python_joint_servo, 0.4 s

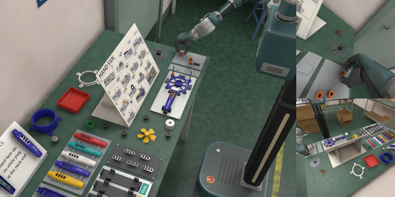R joints 68 69 -107 113 21 -50 89, 476 -280 784, 0 0 -100, 98 -18 0, 22, tips 15 28 125, 23 65 126, 7 66 126, -10 40 66, -22 39 59. Torso joints 707. Base. Camera 194 1232 1963, 20 -67 -72, -94 -34 5
arm.servo_j([1.194, 1.204, -1.876, 1.974, 0.366, -0.875, 1.558])
arm.gripper.move(0.022)
arm.move_thumb(0.015, 0.028, 0.125)
arm.move_index(0.023, 0.065, 0.126)
arm.move_middle(0.007, 0.066, 0.126)
arm.move_ring(-0.010, 0.040, 0.066)
arm.move_little(-0.022, 0.039, 0.059)
torso.move(0.707)
base.move(0.000, 0.000, 0.000)

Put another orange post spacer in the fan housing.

arm.servo_j([1.160, 1.184, -1.873, 1.944, 0.331, -0.860, 1.587])
arm.move_thumb(0.015, 0.028, 0.124)
arm.move_middle(0.007, 0.066, 0.125)
arm.move_little(-0.021, 0.040, 0.059)
